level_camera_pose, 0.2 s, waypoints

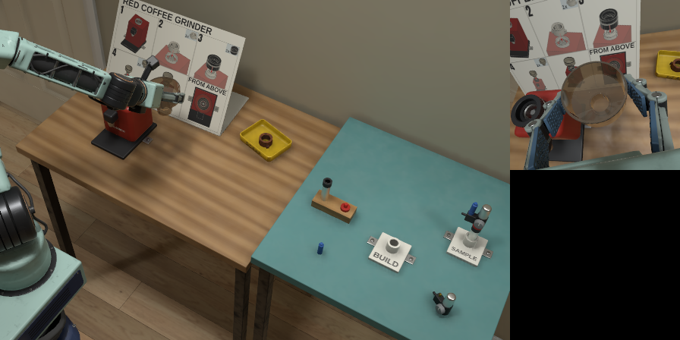R -196 1183 1280, 25 66 71, 94 -1 -33, 90. Base. Camera 2177, 3 76 65, 100 -4 0
R451796570525566571594499467090 B500500500

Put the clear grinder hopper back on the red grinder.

R442786574520566573596499474081
